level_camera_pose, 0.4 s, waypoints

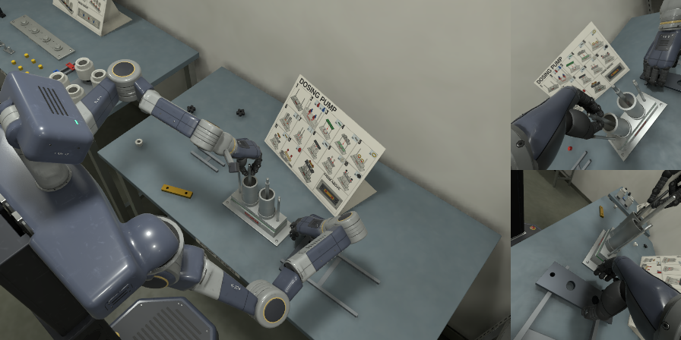R 150 1199 628, 0 100 0, -77 0 64, 68, tips 15 5 125, 21 88 126, 4 88 125, -12 89 122, -28 91 109. L -24 1039 790, 0 100 1, -88 0 -47, 3, tips 16 -37 124, 24 -55 126, 7 -56 125, -10 -43 56, -22 -42 51. Base. Camera 2123, 0 79 61, 100 0 0
R538800407500600500423500564068t500500500i500500500m500500500r500500500l500500500 L494760448500600501412500453003t500500500i500500500m500500500r500500500l500500500 B500500500

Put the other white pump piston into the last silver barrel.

Rl500500501 L494761448500600501412500453000t501489497i498506498m500506497l501501501
